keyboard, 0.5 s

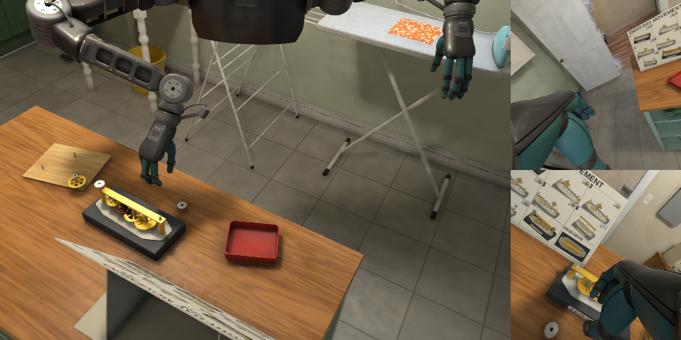R -210 777 810, 1 100 0, -53 1 -85, 36, tips 15 21 124, 24 73 125, 6 72 125, -10 40 66. L 452 528 895, 0 100 0, 3 0 100, 96, tips 15 12 123, 21 -106 124, 4 -106 125, -13 -107 122. Base. Camera 906, 2 68 73, 100 -3 0

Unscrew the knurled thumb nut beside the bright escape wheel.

R> a35 r3 s1 e48
